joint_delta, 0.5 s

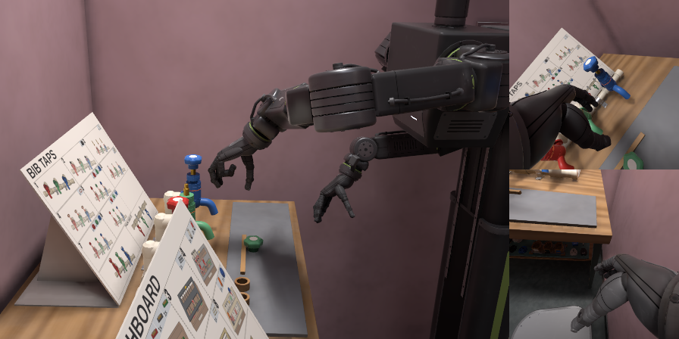R joints -54 2 10 136 24 -55 30, 207 -198 -25, -3 54 -84, 84 -44 -31, 81, tips 13 -10 103, 18 89 104, 3 90 105, -11 90 102, -24 88 86. L joints 89 27 -106 111 45 -63 79, 497 2 152, 1 0 -100, -93 36 -1, 52, tips 12 -7 105, 20 -72 106, 5 -72 106, -9 -34 56, -18 -33 50. Torso joints 759. Camera 573 1100 570, -10 -94 -33, -99 10 3

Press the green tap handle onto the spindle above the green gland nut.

R500500500500499500500500 L415582434543360601466501t500500500i500500500m500501500r500500499l500500500
